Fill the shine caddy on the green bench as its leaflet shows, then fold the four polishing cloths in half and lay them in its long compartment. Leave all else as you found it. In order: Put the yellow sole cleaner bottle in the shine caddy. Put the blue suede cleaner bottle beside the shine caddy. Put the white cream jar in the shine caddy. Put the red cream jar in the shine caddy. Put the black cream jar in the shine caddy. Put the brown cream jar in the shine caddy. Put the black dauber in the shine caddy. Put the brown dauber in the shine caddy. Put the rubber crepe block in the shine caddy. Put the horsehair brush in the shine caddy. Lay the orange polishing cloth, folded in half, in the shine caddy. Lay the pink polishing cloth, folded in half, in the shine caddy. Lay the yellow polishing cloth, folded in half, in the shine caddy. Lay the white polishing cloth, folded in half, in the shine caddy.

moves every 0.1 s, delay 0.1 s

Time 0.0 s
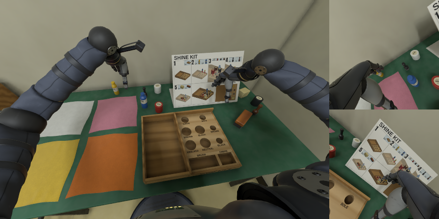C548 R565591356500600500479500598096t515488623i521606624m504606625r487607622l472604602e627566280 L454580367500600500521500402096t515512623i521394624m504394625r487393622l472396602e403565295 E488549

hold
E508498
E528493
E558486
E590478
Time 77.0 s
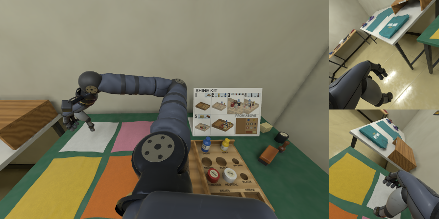C534 R414585339500600501400500507067t514506625i521588625m504588625r488589622l473589609e511555365 L383591190500600500597500477042t515482625i524424625m506425625r490460567l479460559e435560110 E414534

B500500528
R501500501 L500500501 B500500522
B500500515
R501500501 L500500501 B500500508
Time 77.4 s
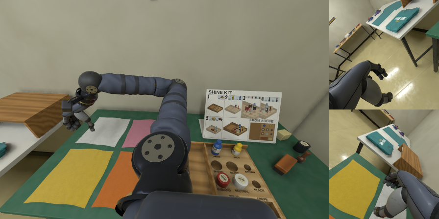C534 R414585339500600501400500507067t514506625i521588625m504588625r488589622l473589609e511555365 L383590190500600501597500477042t515482625i524424625m506425625r490460567l479460559e435560109 E414534

B497500502
B487500500
B473500499
B460500499
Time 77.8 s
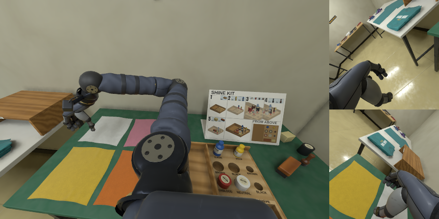C534 R414586339500600500400500507067t514506625i521588625m504588625r488589622l473589609e515555365 L384591190501600500597499477042t515482625i524424625m506425625r490460567l479460559e438560110 E414534

B450500499
B443500499
B439500499
B438500499
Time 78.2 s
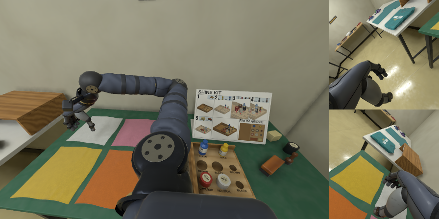C534 R414585339500600501400500507067t514506625i521588625m504588625r488589622l473589609e511555365 L383590190500600500597500477042t515482625i524424625m506425625r490460567l479460559e435560110 E414534

B441500499
B448500499
B458500499
B470500500
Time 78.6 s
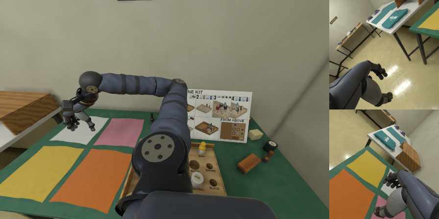C534 R413585339500600501400499507067t514506625i521588625m504588625r488589622l473589609e511555365 L383590190500600500597500477042t515482625i524424625m506425625r490460567l479460559e434560110 E414534

B483500500
B495500499
B501500494
B501500487
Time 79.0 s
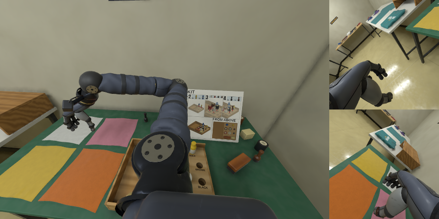C534 R414585339499600501400499507067t514506625i521588625m504588625r488589622l473589609e511555365 L383590190500600500597500477042t515482625i524424625m506425625r490460567l479460559e434560110 E414534

B500500479
R503499501 L502499501 B500500472
L501499501500501500500 B500500465
B500500459
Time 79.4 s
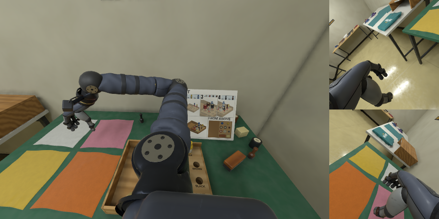C534 R414585339500600501400500507067t514506625i521588625m504588625r488589622l473589609e513555365 L383590190500600500597500476042t515482625i524424625m506425625r490460567l479460559e433560111 E414534

R500501500 L499500501 B500500453
B500500447
B500500442
B500500437
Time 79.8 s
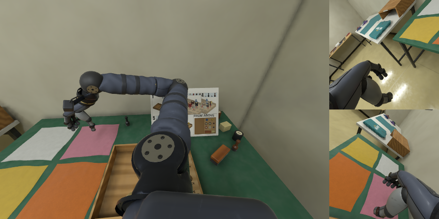C534 R414585339500600501400500507067t514506625i521588625m504588625r488589622l473589609e512555365 L383591191500600501597500476042t515482625i524424625m506425625r490460567l479460559e435560110 E414534

B500500433
B500500428
B500500425
R501499501 L500500501 B500500421
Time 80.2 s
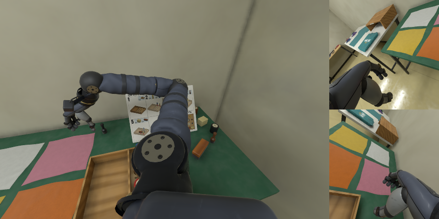C534 R414585339500600501400500507067t514506625i521588625m504588625r488589622l473589609e516555365 L383590191500600501597500476042t515482625i524424625m506425625r490460567l479460559e431560112 E414534

B500500419
B500500417
B500500416
B500500414
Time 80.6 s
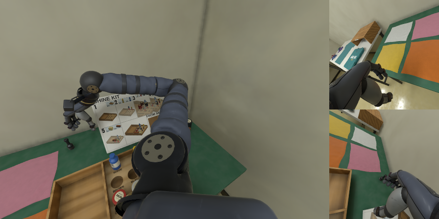C534 R414585339500600500400500507067t514506625i521588625m504588625r488589622l473589609e517554365 L383591191500600500597500476042t515482625i524424625m506425625r490460567l479460559e431560113 E414534

R501500500 B500500414
B500500415
B500500416
B500500417
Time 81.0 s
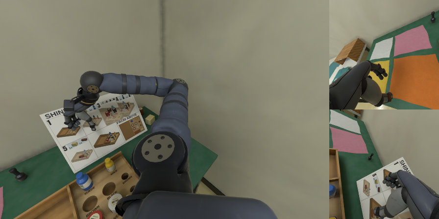C534 R414585339500600500400500507067t514506625i521588625m504588625r488589622l473589609e512554365 L383591191500600500597500476042t515482625i524424625m506425625r490460567l479460559e434560110 E414534

B500500419
B500500422
B500500425
B500500429
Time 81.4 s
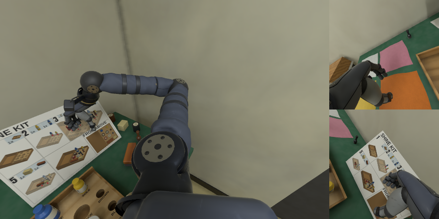C534 R414585339500600500400500507067t514506625i521588625m504588625r488589622l473589609e512554365 L383591191500600500597500476042t515482625i524424625m506425625r490460567l479460559e434560110 E414534

B500500434
R499500499 L501500499 B500500439
B500500444
B500500449
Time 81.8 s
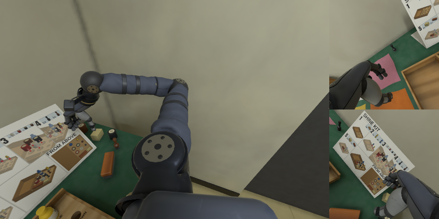C534 R414585339500600500400500507067t514506625i521588625m504588625r488589622l473589609e515555365 L383590191500600500597500476042t515482625i524424625m506425625r490460567l479460559e432560111 E414534

B500500455
B500500461
L500500499 B500500468
B500500475
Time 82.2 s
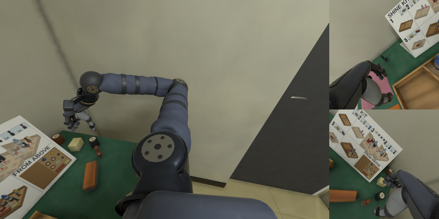C534 R414585339500600500400500507067t514506625i521588625m504588625r488589622l473589609e513555365 L383590191500600500597500476042t515482625i524424625m506425625r490460567l479460559e433560111 E414534

B500500482
R499500499 L500500499 B500500488
hold
R499500499 L500500499
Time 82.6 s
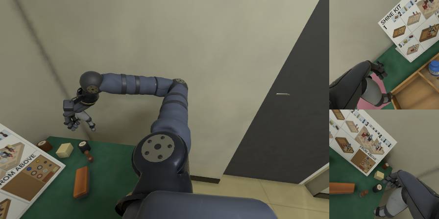C534 R414585339500600500400500507067t514506625i521588625m504588625r488589622l473589609e512555365 L383591191500600500597500476042t515482625i524424625m506425625r490460567l479460559e434560110 E414534

R500499499
hold
hold
R500500500
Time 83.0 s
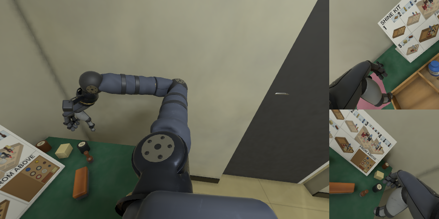C534 R414585339500600501400500507067t514506625i521588625m504588625r488589622l473589609e512555365 L383591190500600501597500476042t515482625i524424625m506425625r490460567l479460559e435560110 E414534

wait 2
E507501
E527505
E557510
E589517
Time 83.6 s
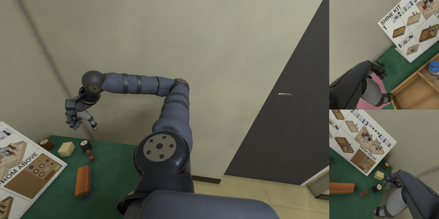C535 R420585344500600501401500513067t514506625i521588625m504588625r488589622l473589609e519554364 L381590197500600500595500470042t515482625i524424625m506425625r490460567l479460559e428560114 E417535

E618523
E640527
E651529
E652529
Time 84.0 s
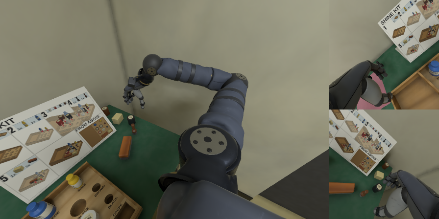C539 R474583366500600501415500552067t514506625i521588625m504588625r488589622l473589609e573553344 L379589248500600500575500434042t515482625i524424625m506425625r490460567l479460559e388558153 E441540

E641527
E620523
E591517
E555511
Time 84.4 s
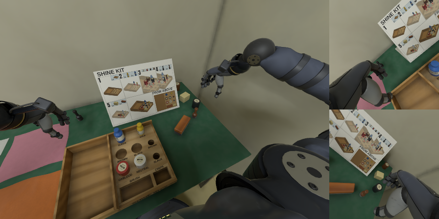C547 R566581352500600500466500594067t514506625i521588625m504588625r488589622l473589609e630550274 L418586320501600500517500402042t515482625i524424625m506425625r490460567l479460559e365555240 E480547

hold
hold
hold
hold
